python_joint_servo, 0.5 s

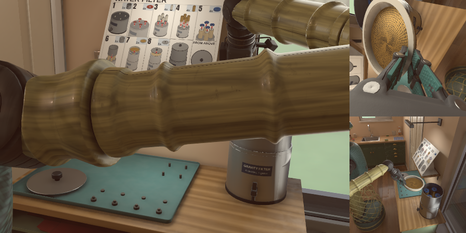R joints 153 79 41 125 -92 -70 -52, 643 -419 427, 51 7 -86, -85 -9 -51, 12. Torso joints 729. Base. Camera -293 -593 631, 89 33 -30, 36 -93 3
arm.servo_j([2.669, 1.384, 0.720, 2.189, -1.608, -1.225, -0.901])
arm.gripper.move(0.012)
torso.move(0.729)
base.move(0.000, 0.000, 0.000)

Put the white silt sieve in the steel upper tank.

arm.servo_j([2.549, 1.199, 0.716, 1.901, -1.505, -1.074, -1.047])
arm.gripper.move(0.000)
